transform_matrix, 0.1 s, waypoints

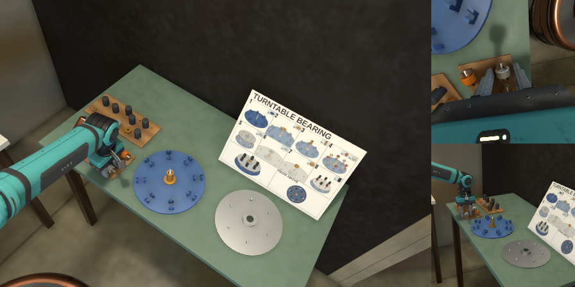R 583 144 827, 0 0 -100, -100 -8 0, 42. Camera 246 -393 1847, 53 26 -81, 60 -79 14
matrix: 0.079 -0.997 0.004 0.583 -0.997 -0.079 -0.003 0.144 0.003 -0.003 -1.000 0.827; gripper: 0.042

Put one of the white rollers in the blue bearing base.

matrix: 0.076 -0.997 0.005 0.583 -0.997 -0.076 0.003 0.144 -0.003 -0.005 -1.000 0.827; gripper: 0.000
